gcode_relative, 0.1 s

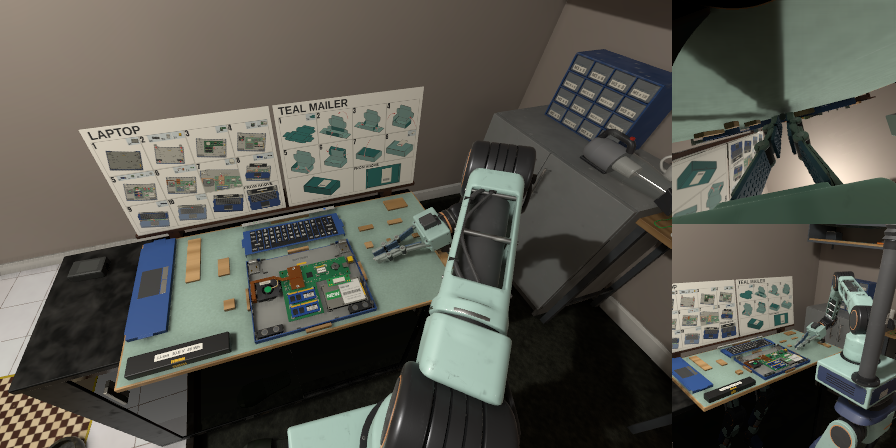R 469 -121 35, -4 92 -39, -100 -5 0, 10. Base. Camera -2 117 687, 68 -16 -72, -23 -97 0

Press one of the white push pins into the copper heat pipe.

G91 G1 X0.0 Y0.0 Z0.0 A0.0 B0.0 C0.0 S6.9
